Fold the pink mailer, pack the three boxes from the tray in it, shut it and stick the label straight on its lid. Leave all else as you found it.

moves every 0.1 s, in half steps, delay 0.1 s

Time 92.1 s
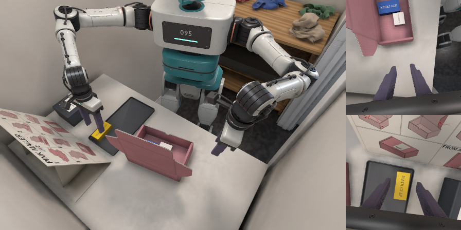C553 R412682371493599488415500552068e393602449 L534652329484598507540500592037e598614369

R502532499
R504558498e502516488
R502558499e503512488
R500540500e501512493
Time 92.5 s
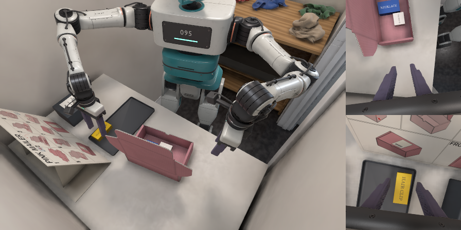C553 R412692371493599488415500552068e393605447 L534652329484598507540500592037e598614369

R500520500
R500506500
hold
R500498500500500500497
R500498500500500500496
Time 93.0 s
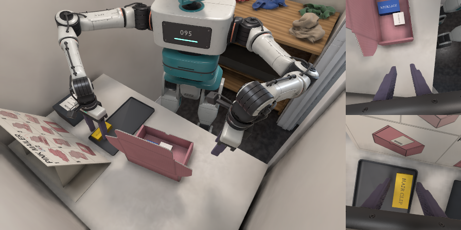C553 R412695371493599488415500552068e393606447 L534652329484598507540500592037e598614369

hold
hold
R500500500500500500497
hold
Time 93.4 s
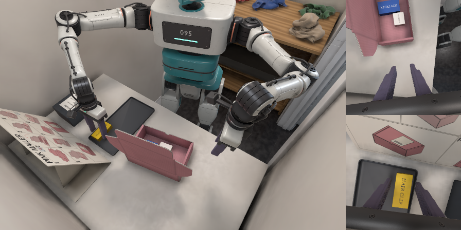C553 R412695371493599488415500552061e393606447 L534652329484598507540500592037e598614369

R500500500500500500497
hold
R500500500500500500497
hold
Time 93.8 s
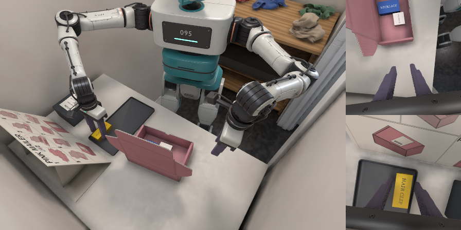C553 R412695371493599488415500552055e393606447 L534652329484598507540500592037e598614369

R500500500500500500497
hold
R500500500500500500497
hold
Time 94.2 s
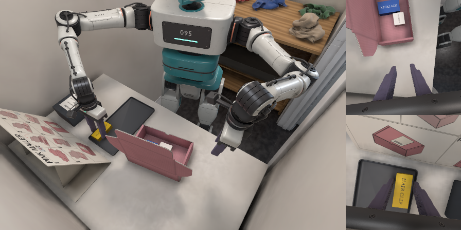C553 R412695371493599488415500552049e393606447 L534652329484598507540500592037e598614369

R500500500500500500497
hold
R500500500500500500497
hold
